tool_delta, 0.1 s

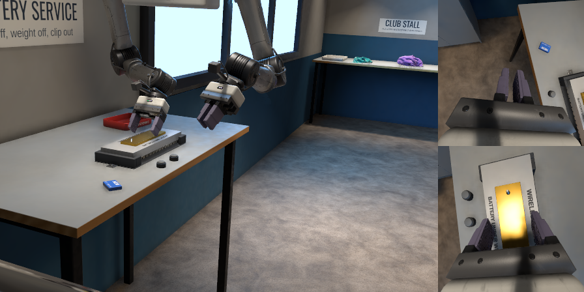R -219 365 1445, -25 76 -60, -92 0 38, 70. L -16 263 1146, -48 70 -52, -73 0 68, 12. Base. Camera 442, 1 27 96, 100 -5 0

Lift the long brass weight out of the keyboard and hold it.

R494501509500500500500 L500500500 B500500500
